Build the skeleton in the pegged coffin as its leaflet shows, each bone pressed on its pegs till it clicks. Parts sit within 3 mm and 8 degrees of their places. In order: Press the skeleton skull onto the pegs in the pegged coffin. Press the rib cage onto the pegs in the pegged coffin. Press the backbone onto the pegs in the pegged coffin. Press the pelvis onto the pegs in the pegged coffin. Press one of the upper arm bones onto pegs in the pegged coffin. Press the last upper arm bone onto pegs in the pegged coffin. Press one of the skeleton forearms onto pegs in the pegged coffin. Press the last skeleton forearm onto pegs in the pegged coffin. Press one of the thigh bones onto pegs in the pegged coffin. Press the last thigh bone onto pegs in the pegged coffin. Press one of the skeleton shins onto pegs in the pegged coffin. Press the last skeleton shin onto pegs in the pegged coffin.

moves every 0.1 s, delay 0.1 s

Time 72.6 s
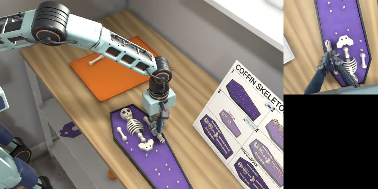C546 R513770472501600501412501453010e441653464

R498521503
R499517503
R499513503
R499508503
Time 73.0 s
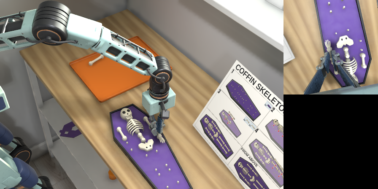C546 R513770472500600500412500453010e440653464

R499504503
R499500503
hold
R500499500
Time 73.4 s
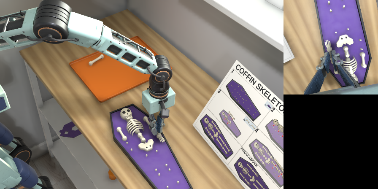C546 R513770473500600499412500453010e440652465

hold
hold
hold
hold
